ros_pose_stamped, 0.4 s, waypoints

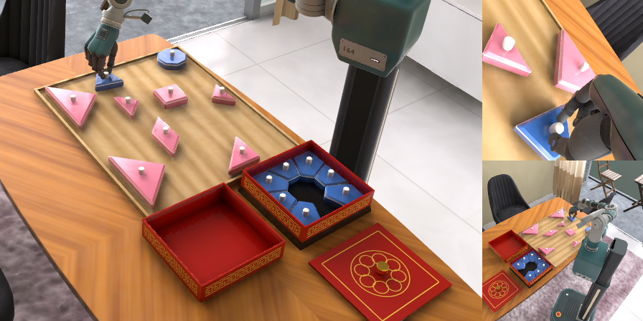R 364 -650 790, 0 -1 -100, 99 12 0, 6, tips 15 32 124, 15 62 125, 7 43 73, -10 40 65, -21 39 59. Base. Camera 1622 486 1909, -68 -35 -65, -53 84 9
pose: {position: {x: 0.3643, y: -0.6504, z: 0.7904}, orientation: {x: 0.663, y: 0.749, z: -0.003, w: 0.002}}
gripper: {position: 0.0060}
thumb: {thumb_x: 0.0152, thumb_y: 0.0316, thumb_z: 0.1236}
index: {index_x: 0.0154, index_y: 0.0618, index_z: 0.1248}
middle: {middle_x: 0.0067, middle_y: 0.0434, middle_z: 0.0730}
ring: {ring_x: -0.0101, ring_y: 0.0400, ring_z: 0.0654}
little: {little_x: -0.0212, little_y: 0.0393, little_z: 0.0589}
base: {forward: 0.0000, left: 0.0000, turn_left: 0.000}

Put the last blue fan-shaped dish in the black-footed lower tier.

pose: {position: {x: 0.3650, y: -0.6500, z: 0.7896}, orientation: {x: 0.662, y: 0.749, z: -0.003, w: 0.003}}
gripper: {position: 0.0000}
thumb: {thumb_x: 0.0162, thumb_y: 0.0382, thumb_z: 0.1223}
index: {index_x: 0.0167, index_y: 0.0551, index_z: 0.1235}
middle: {middle_x: 0.0064, middle_y: 0.0435, middle_z: 0.0689}
ring: {ring_x: -0.0099, ring_y: 0.0399, ring_z: 0.0608}
little: {little_x: -0.0208, little_y: 0.0393, little_z: 0.0567}
base: {forward: 0.0000, left: 0.0001, turn_left: 0.000}
